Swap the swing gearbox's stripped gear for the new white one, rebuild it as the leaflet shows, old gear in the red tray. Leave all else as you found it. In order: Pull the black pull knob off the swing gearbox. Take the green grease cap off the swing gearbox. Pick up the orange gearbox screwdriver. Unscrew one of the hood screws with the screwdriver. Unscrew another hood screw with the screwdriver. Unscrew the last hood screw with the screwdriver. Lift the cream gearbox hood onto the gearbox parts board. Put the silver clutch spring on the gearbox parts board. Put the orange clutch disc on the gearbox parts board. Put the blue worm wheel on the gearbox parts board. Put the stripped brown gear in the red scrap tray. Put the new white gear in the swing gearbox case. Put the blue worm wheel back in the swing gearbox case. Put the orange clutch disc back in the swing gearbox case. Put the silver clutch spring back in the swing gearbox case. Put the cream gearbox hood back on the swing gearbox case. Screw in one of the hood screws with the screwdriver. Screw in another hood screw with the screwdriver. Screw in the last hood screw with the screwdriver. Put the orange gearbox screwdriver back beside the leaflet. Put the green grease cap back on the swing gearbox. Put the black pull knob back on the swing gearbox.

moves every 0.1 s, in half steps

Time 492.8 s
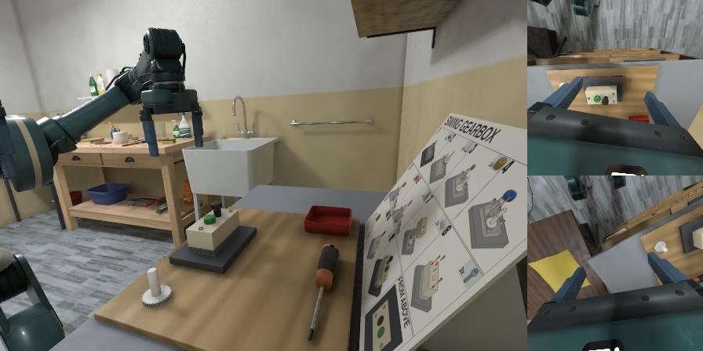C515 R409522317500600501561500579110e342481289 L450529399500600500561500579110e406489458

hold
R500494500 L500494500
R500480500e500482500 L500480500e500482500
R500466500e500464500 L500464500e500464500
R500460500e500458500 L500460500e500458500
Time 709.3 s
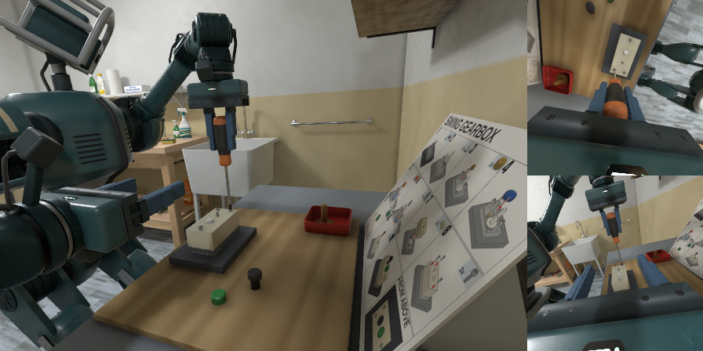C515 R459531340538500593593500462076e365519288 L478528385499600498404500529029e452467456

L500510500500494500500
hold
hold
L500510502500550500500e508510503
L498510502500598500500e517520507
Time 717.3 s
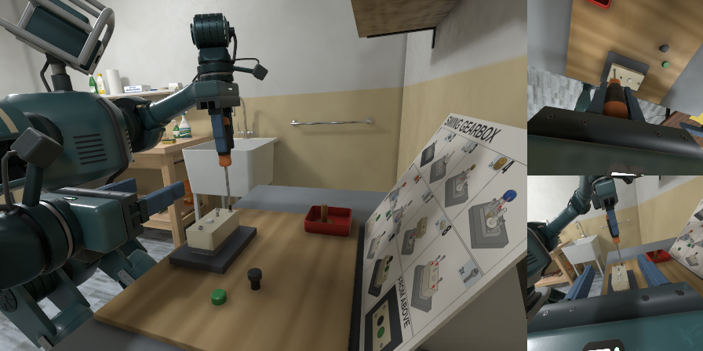C515 R459531340538500593593500462076e365519288 L479528385503600499463500407029e466489458

L498512498502610500500e508522501
L500512498502572500500e506518499
Le502508500
hold
hold
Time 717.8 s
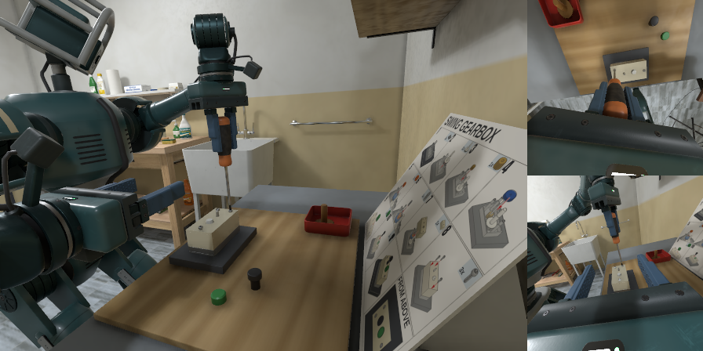C515 R458531340537500593593500463076e365519288 L478528385502600498430500429029e466491458

hold
L502504500500478502500
L504498500500454502500
L502490500500454500500
L500484500500460500500
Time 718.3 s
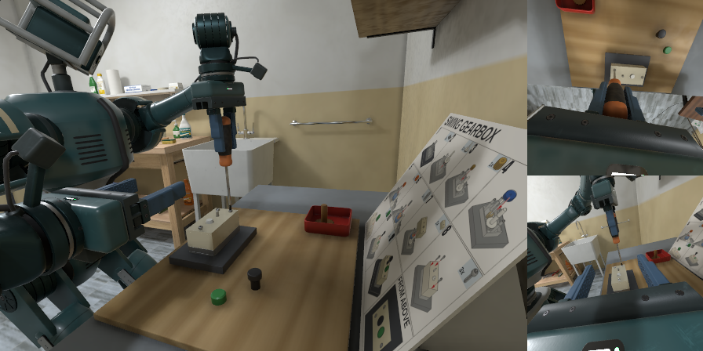C515 R459531340537500593593500463076e365519288 L479528385502600499452500412029e466491458

L500480500500436500500e492480497
L498478500498404500500e490474497
L494476498498392498500e488474495
L494494496502390500500e489482491
L495498494502390502500
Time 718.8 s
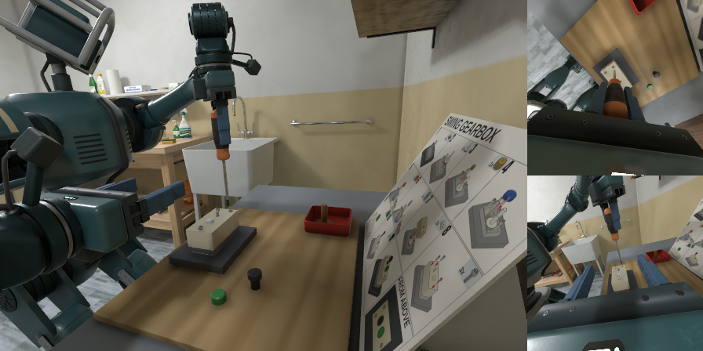C515 R459531340538500593593500462076e365519288 L478524384502600501541500409029e464485456

L491498491500388500500
L487498489500390500500e487484487
L487498485500390502500e485480485
L487500483500388502500e485482485
L485500483500390500500e485484483
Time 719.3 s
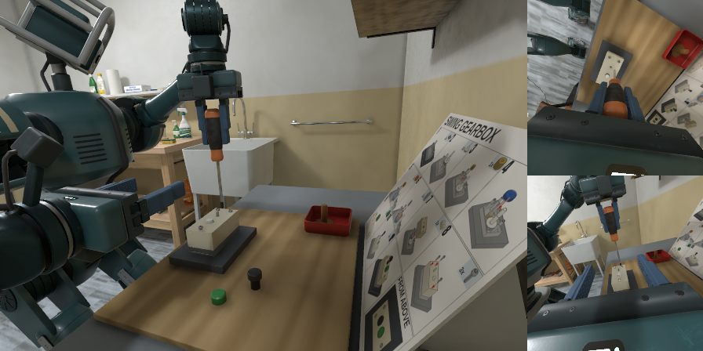C515 R459531340537500593593500463076e365519288 L475524380500600502600501491029e460481452

L484500481500390500500e485486483
L484500479500390500500e483486483
L484500479500388500500e482484480
L484500477500388500500e481486482
L484500477500390502500e482486480
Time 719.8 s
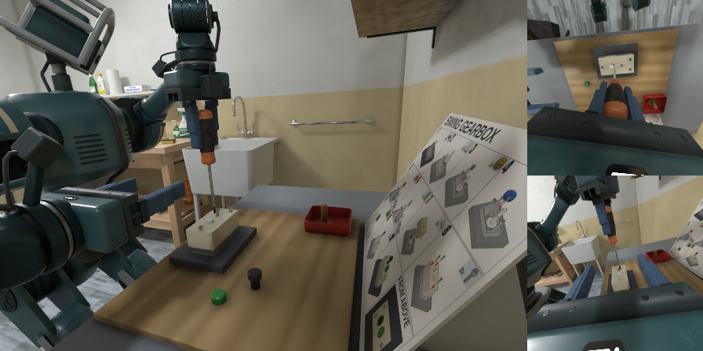C515 R459531340537500593593500463076e365519288 L470524374498600501556500583029e455477447

L486498477498390502500e481486482
L488498479500388500500e479486484
L488500479500390500500e479486482
L490500479500390500500e479484482
L492500481500390500500e485492485
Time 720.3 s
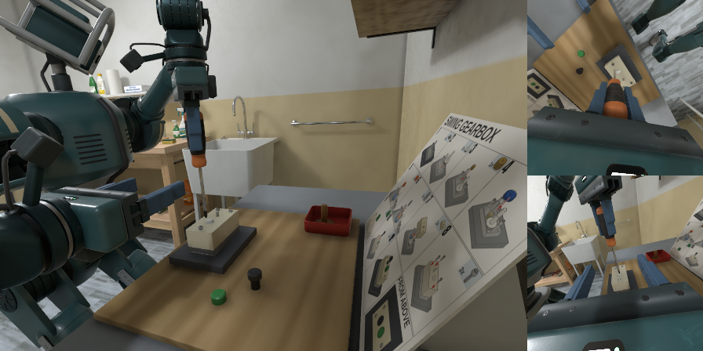C515 R459531340537500593593500463076e365519288 L467524368498600499456500590029e450473442

L493502483500388500500e491498489
L495504486500388500500e495502492
L497504490500388500500e497500494
L499506492500394500500e491496493
L500504496500414500500e488492495
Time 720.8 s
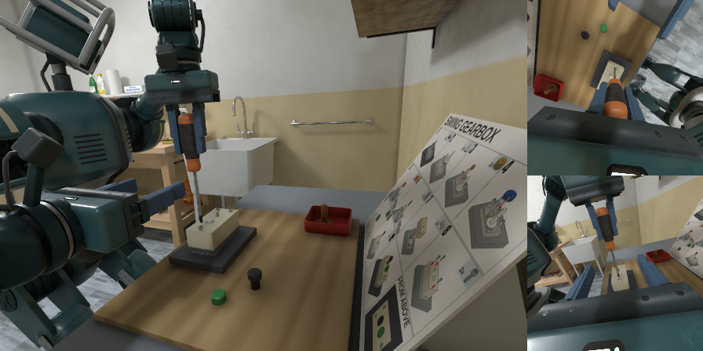C515 R459531340538500593593500462076e365519288 L466525365500600498400500509029e448473439

L500502498500438500500e474478494
L500502500500466500500
hold
L500500500
hold
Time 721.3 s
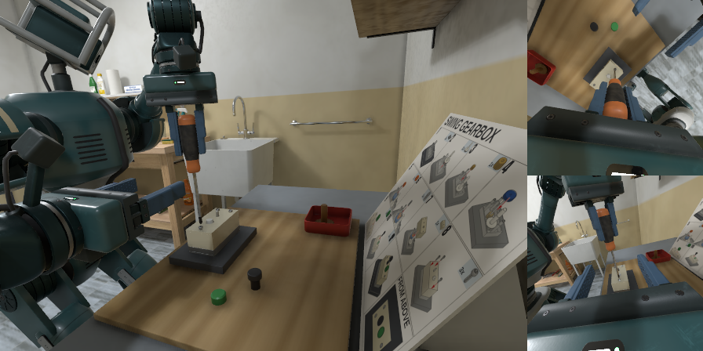C515 R459531340537500593593500463076e365519288 L466526365500600498401500487029e444470438

hold
L500504500
L500508498e496500496
L500512498e496502496
L500514498e500502498
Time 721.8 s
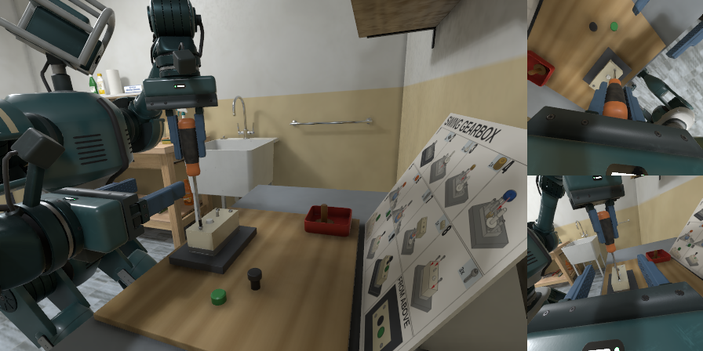C515 R459531340537500593593500463076e365519288 L466527365500600498401500487029e444470438

L500512500
L500508500500500500500
hold
hold
L498510500500548500500e522520506
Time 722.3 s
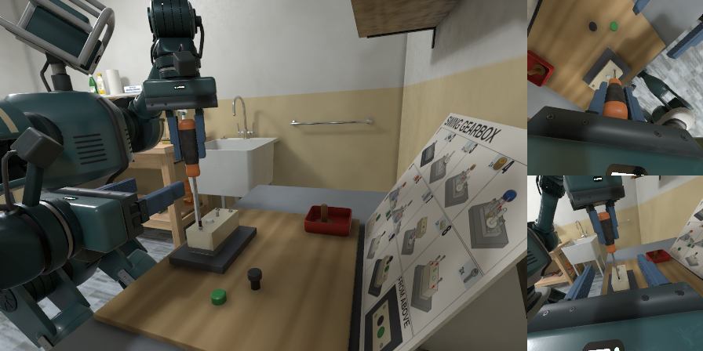C515 R459531340538500593593500462076e365519288 L466527365500600498400500492029e444470438

L498510500500594500500e531530509
L500510502500610502500e528526504
L500510502500612502500e522522504
L498510502500612500500e518522502
L500510504500614500500e518522500
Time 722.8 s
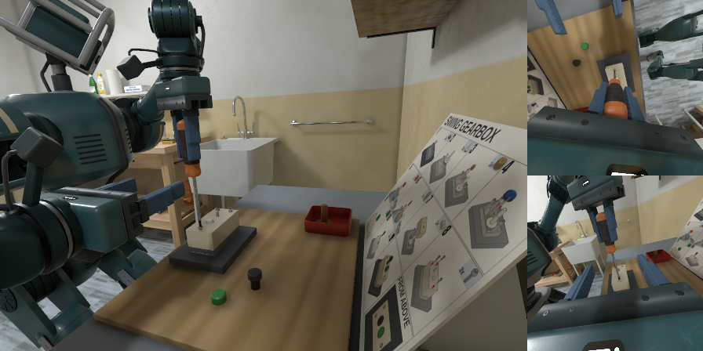C515 R458531340538500593593500462076e365519288 L465527365498600499443500582029e450476439

L502510504500614500500e516520499
L502510504500612500500e514520499
L502510504500612500500e512520497
L504510502502614500500e510520497
L504510502500612500500e506512497
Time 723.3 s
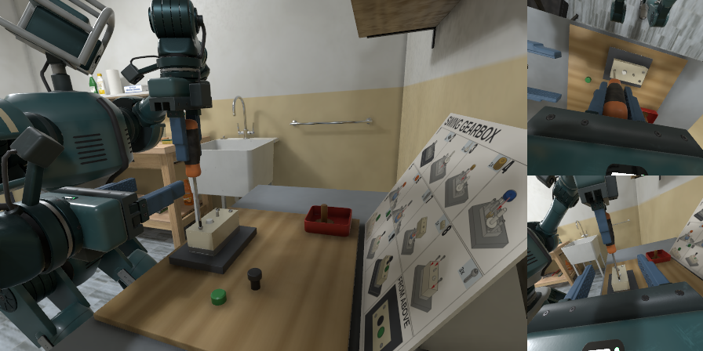C515 R459531340538500593593500462076e365519288 L465527366497600502544500590029e453481439

L504510502500612500500e506510501
L504510502500614500500e508514499
L506510501500614500500e508516499
L506510501500612500500e508516501
L506510501500612500500e508516501
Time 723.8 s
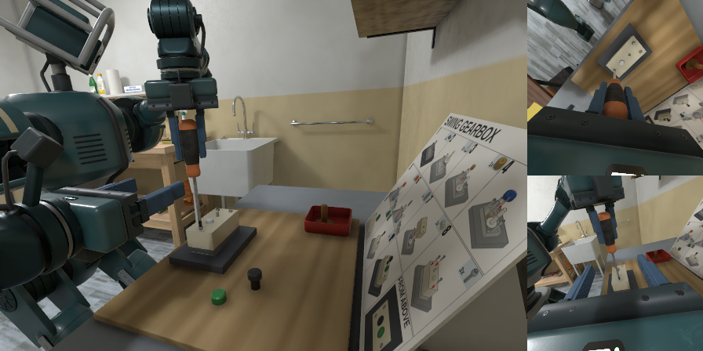C515 R459531340538500593593500462076e365519288 L466527367499600503600501505029e454483438

L506510499500614500500e508514501
L506510499500612500500e508514501
L504510496500612500500e508514501
L504510496500614500500e508516503
L502510496500614500500e508514503
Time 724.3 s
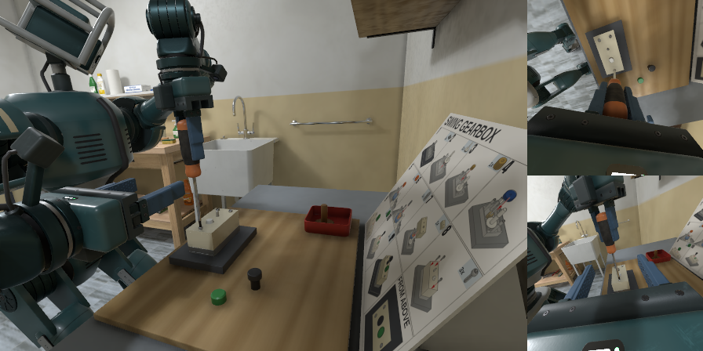C515 R459531340538500593593500462076e365519288 L467527366502600502553501415029e456486438

L502510496500612500500e508514503
L502510496500612500500e508514503
L502510496500614502500e508516503
L500510496500614502500e508516503
L500508498500600500500e508514503
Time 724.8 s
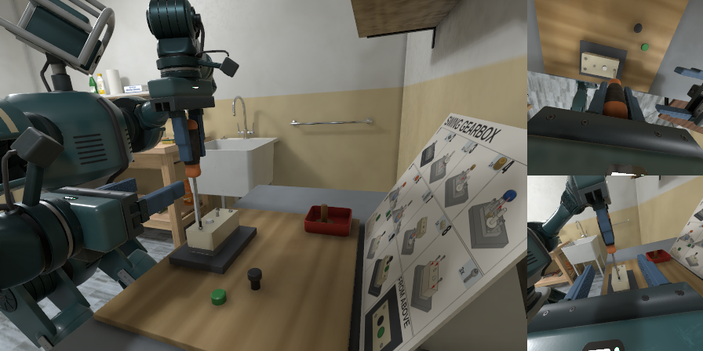C515 R459531340537500593593500463076e365519288 L467528365502600499452500412029e457489438

L500500500500538500500e502504500
L502492500500468500500
L502488502500422500500
L500490504500398500500e494484499
L500496504500390500500e494484499
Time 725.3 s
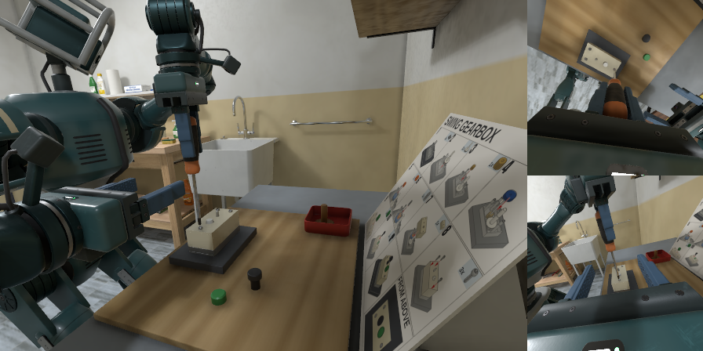C515 R459531340537500593593500463076e365519288 L467526366502600500501500400029e456488438

L502498504502388500500
L500500504502388500500
L498500504500388498500e494486499
L496500502500388498500
L498498502500386500500
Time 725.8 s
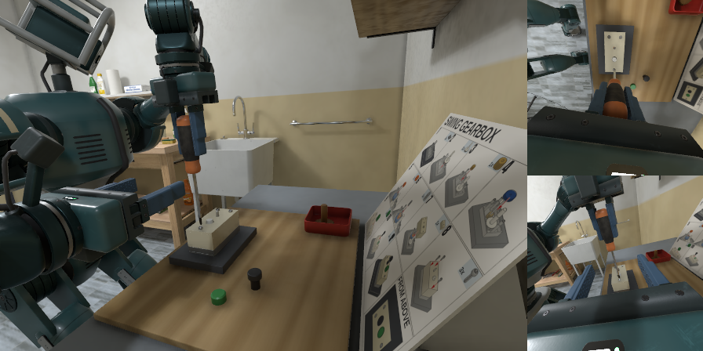C515 R459531340538500593593500462076e365519288 L466526367501600503589500454029e455485438

L498500502500388500500e494488499
L496500502500388500500
L494498499500386500500e494488501
L496500500500386500500
L498500498500388500500e492486501
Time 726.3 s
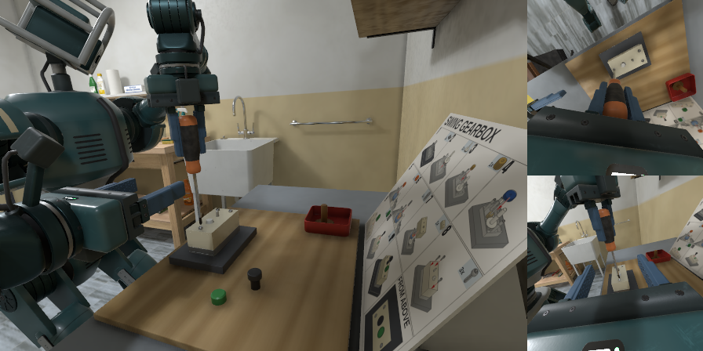C515 R459531340537500593593500462076e365519288 L466526367498600503583500556029e453482438

L498500498500388500500
L496500498500386500500
L498500496500386500500
L500498496500388500500
L498498496500388500500e490482501
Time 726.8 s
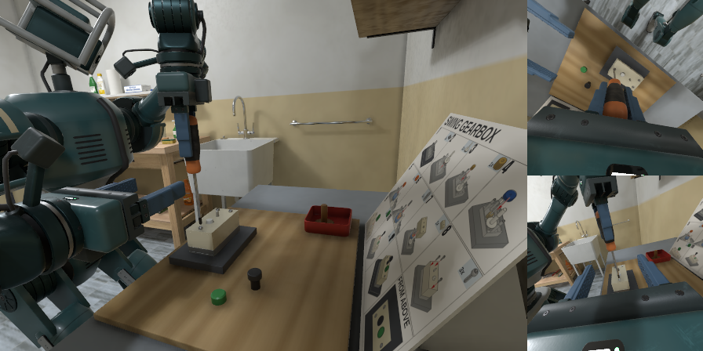C515 R459531340537500593593500463076e365519288 L465526366497600500490499599029e452479439

L500500498500386498500
L500500498500388498500
L502502496500386500500e486484499
L504504496500392500500
L502512498500422500500
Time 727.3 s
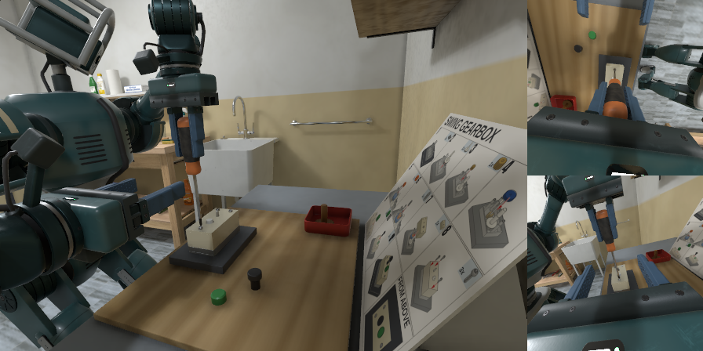C515 R459531340537500593593500463076e365519288 L466527365498600498409499542029e449475439

L500516500500456500500
L502512500500480500500
hold
hold
L500512500
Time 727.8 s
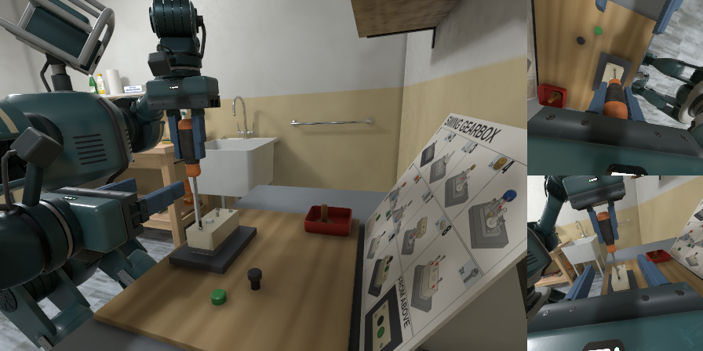C515 R459531340538500593593500462076e365519288 L466527365498600498404499529029e449474439

hold
L500512500500508500500
L498512500502548500500e504506498
L498510500502592500500e508512499
L498510502500610500500e516520499
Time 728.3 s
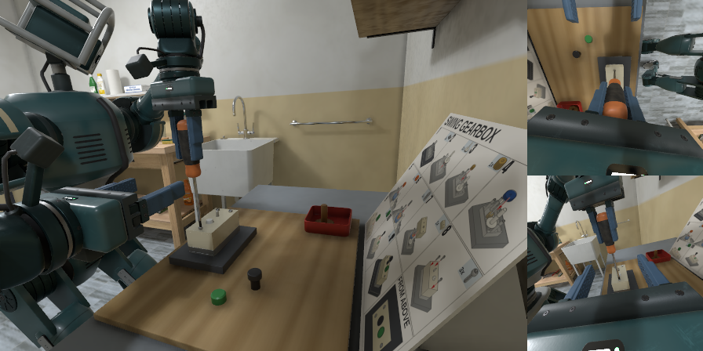C515 R459531340538500593593500462076e365519288 L465528365498600499426499567029e449475439

L500508504500614500500e516522501
L500508504500614500500e514520499
L502508504500614500500e514520499
L502508504500614500500e514520499
L504508504500614500500e512518497
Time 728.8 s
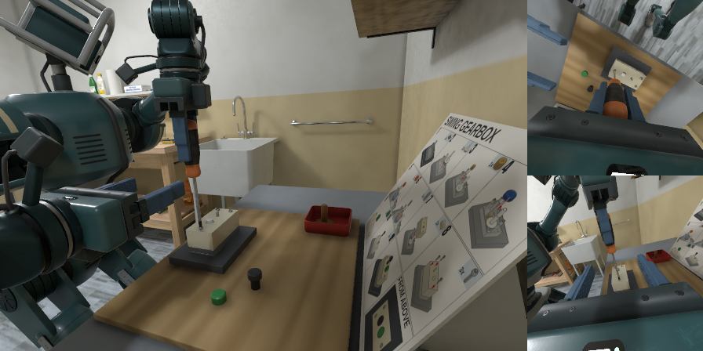C515 R459531340538500593593500462076e365519288 L465528366497600501523500597029e453480439

L504508502500614500500e510518497
L504508502500614500500e508516497
L506508502500614500500e508516497
L506508501500614500500e508516499
L506508501500614500500e508516499
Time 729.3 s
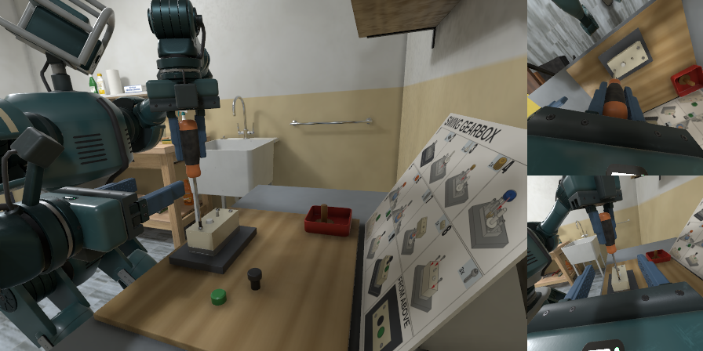C515 R459531340538500593593500462076e365519288 L466528367499600503596501527029e455484439

L506508499500614500500e506514499
L506508499500614500500e506514501
L504508498500614500500e508514501
L504508498498614500500e510512503
L504508496500614500500e506512502
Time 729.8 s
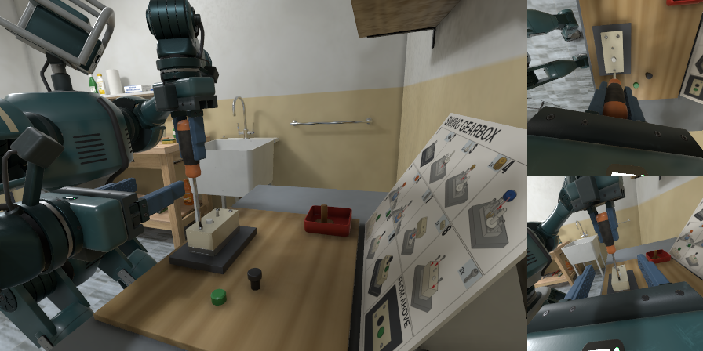C515 R459531340538500593593500462076e365519288 L467528367501600502570501429029e456486438

L504508496500614500500e508518501
L502508496500614500500e508516501
L502508496500616500500e508514503
L500508496500614502500e508516503
L500508496500614502500e506514501
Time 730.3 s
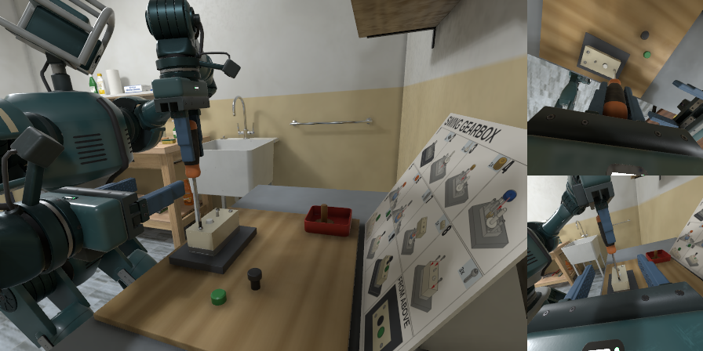C515 R459531340537500593593500463076e365519288 L467528365502600500471500404029e457489438

L500508496500602500500e504508500
L500500498500540500500e502504502
L502492500500470500500
L502488502500422500500
L500490504500398500500e492484499
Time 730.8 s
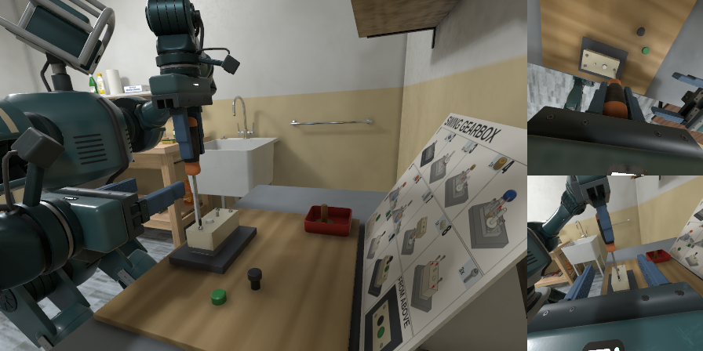C515 R459531340538500593593500462076e365519288 L467526365502600500480500402029e457490438

L500494504500390500500e492482501
L502496504500388500500
L500498504500386500500
L498500504502386500500e494490499
L498500502502388500500
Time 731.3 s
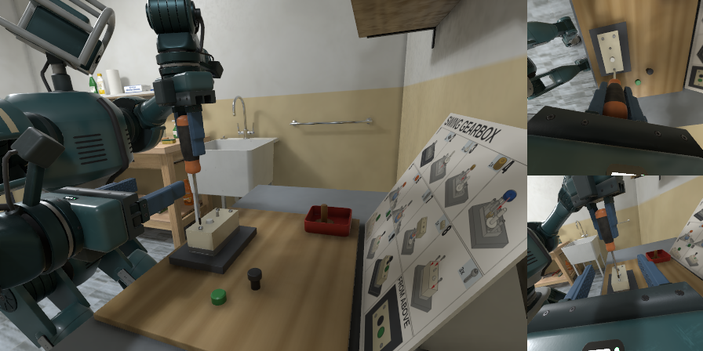C515 R459531340538500593593500462076e365519288 L467526366501600503577501436029e455486438

L496500502500388500500
L496500502500388498500e496488504
L498500502500386500500
L496500500500386500500e494488501
L496500500500388500500
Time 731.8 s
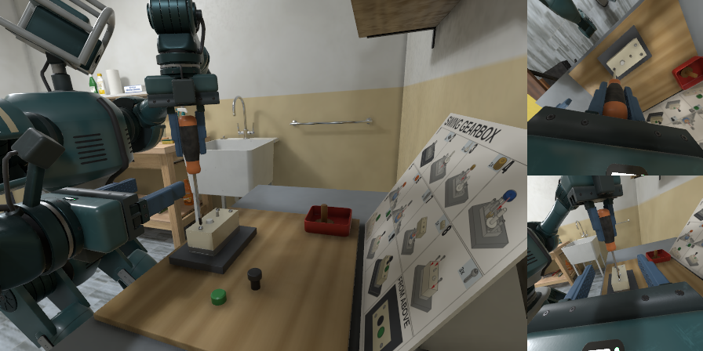C515 R459531340537500593593500463076e365519288 L466526367499600503593500538029e454483438

L496498498500388500500e492486501
L496500498500388500500
L498500498500388500500
L498500498500388500500e492482501
L498500496500386500500
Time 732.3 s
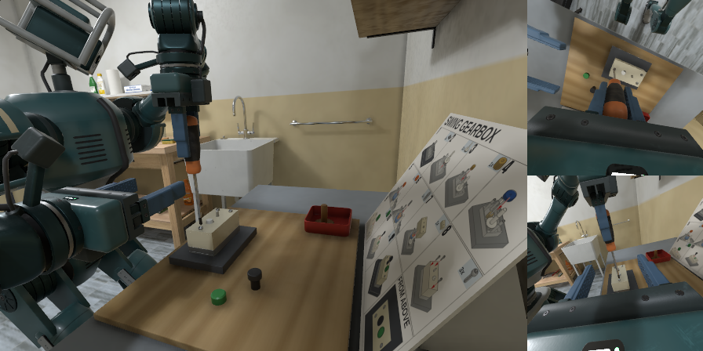C515 R459531340537500593593500463076e365519288 L465526366497600501511499599029e452480439

L500498496500386500500
L500500496500388500500e490484501
L502500496500388500500
L502500496500388500500
L502504498500394500500e486482499
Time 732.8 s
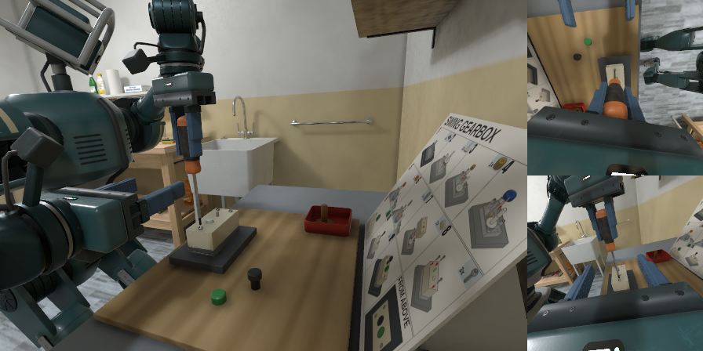C515 R459531340538500593593500462076e365519288 L466526365498600498418499557029e450476439

L502512500500422500500
L500516500500454498500
L500512500500478500500
hold
hold
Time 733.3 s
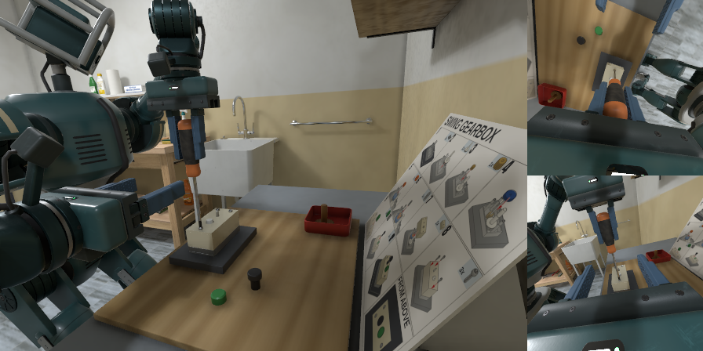C515 R459531340537500593593500463076e365519288 L466528365499600497404500528029e448474439

L498510500502550500500
L496510500502596498500e512516499
L498510502500612500500e516518501
L500508504500614502500e516520501
L500508504500614502500e516522501
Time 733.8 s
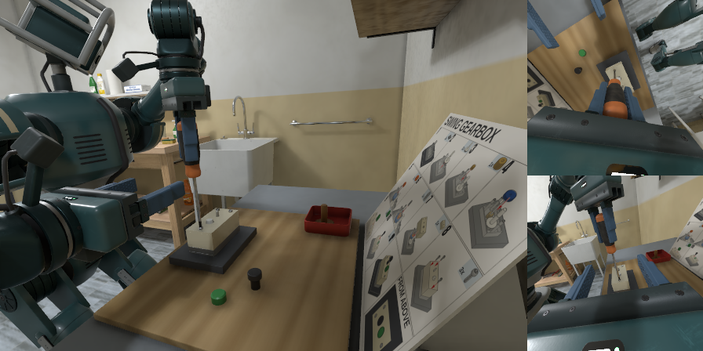C515 R459531340538500593593500462076e365519288 L465528365497600499460500592029e451477439

L500508504500614500500e514520499
L502508504500614500500e512518499
L504508504500614500500e512518499
L504508502500614502500e512520497
L504508502500614500500e510520497
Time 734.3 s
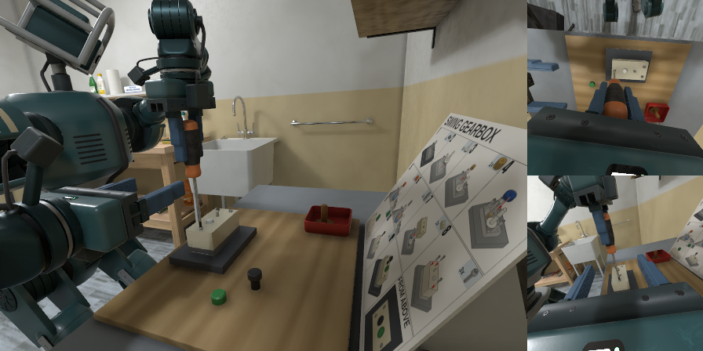C515 R459531340538500593593500462076e365519288 L465528367497600502561500579029e454481439

L504508502500616500500e508518497
L506508501500616500500e508516499
L506508501500614500500e508516497
L506508499500614500500e508516499
L506508499500614500500e508514499
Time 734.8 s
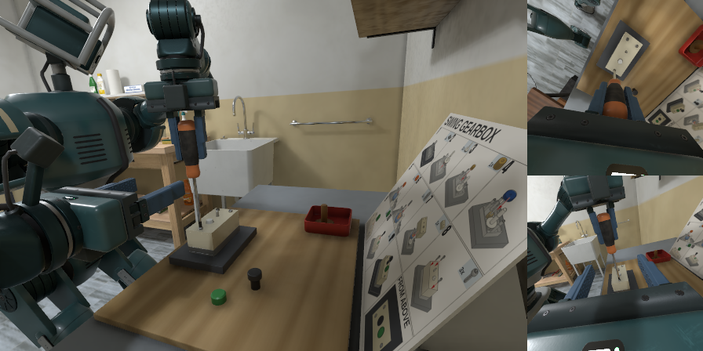C515 R459531340538500593593500462076e365519288 L466528367500600503599501484029e455485438

L504508498500614502500e506514501
L504508498500614502500e506514501
L502508496500614500500e508514501
L502508496500614500500e508514501
L502508496500614502500e506514501
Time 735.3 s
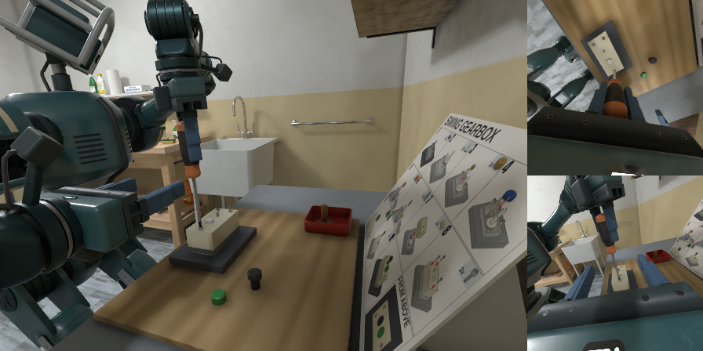C515 R459531340538500593593500462076e365519288 L467528366503600502534501406029e456488438

L502508496500614502500e508518501
L500508496500614502500e508516501
L498508496500614502500e506512501
L498506498500602502500e506512501
L500498500500540502500
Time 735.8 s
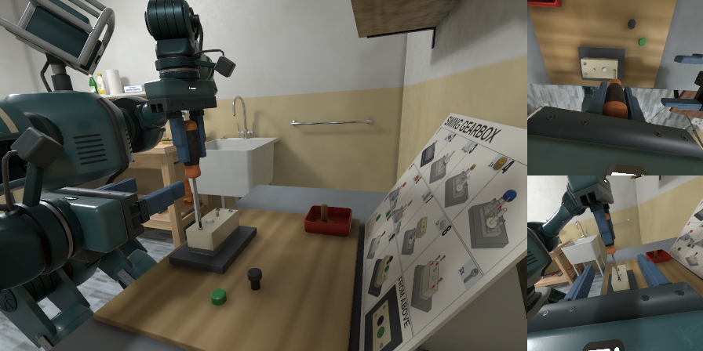C515 R459531340538500593593500462076e365519288 L467528365502600499443501418029e458490438

L502490502500470502500
L502488502500422500500
L500490502502398500500e490484497
L500496504502390500500e492482499
L500498504500388498500
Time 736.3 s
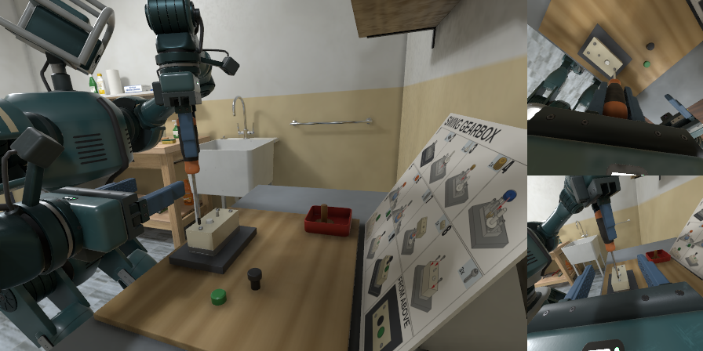C515 R459531340538500593593500462076e365519288 L467526366502600502523501403029e456488438

L500500504500388498500
L498498504500388500500e494490499
L498498502500388500500
L498500502500386500500
L496500502500386500500e496488502
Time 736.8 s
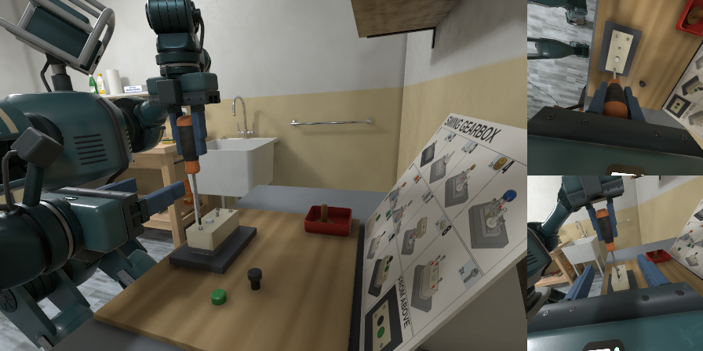C515 R459531340537500593593500463076e365519288 L466526367500600503597501474029e455486438

L496500502500388500500
L496500500500388500500e494486501
L496500500500388500500
L496498498500386500500
L496500498500386500500e494486501
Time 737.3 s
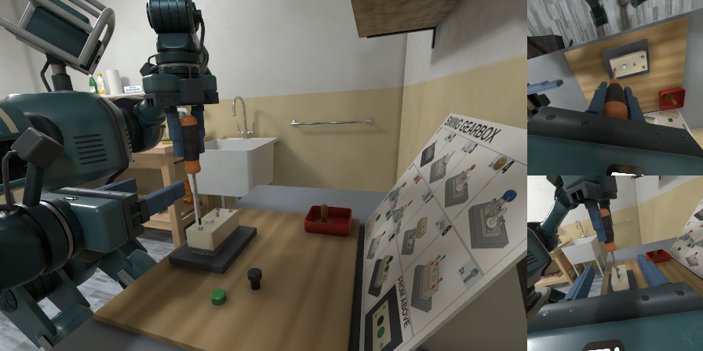C515 R459531340538500593593500462076e365519288 L465526366498600502568500573029e454483439

L498500498500386500500
L498498498500388500500
L500500496500388500500e490484501
L500500496500388500500
L500498496500386500500
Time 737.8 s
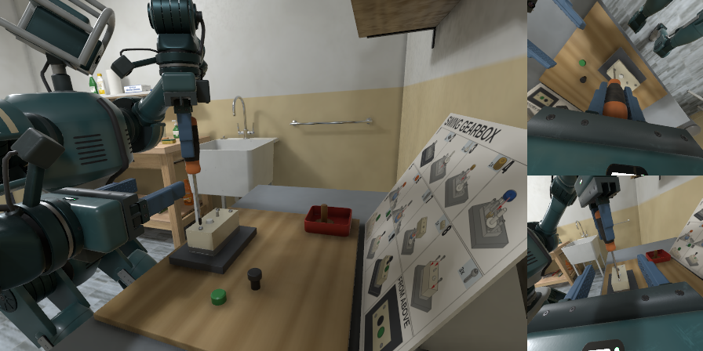C515 R459531340537500593593500463076e365519288 L465526365497600500468499595029e452478439

L502500496500386500500e488480501
L502502496500388500500
L500504498500392498500
L500512498500422498500
L502516500500456500500e494494499
